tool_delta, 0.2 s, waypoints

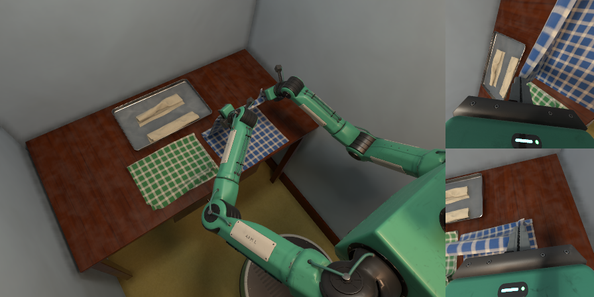R 285 997 870, -35 78 51, 83 0 56, 3. L 82 983 703, -36 77 54, 60 63 -50, 2. Base. Camera 1996, 8 87 49, 100 -9 0

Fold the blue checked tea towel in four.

R462504487500489499497 L494540483494499501498 B501500500
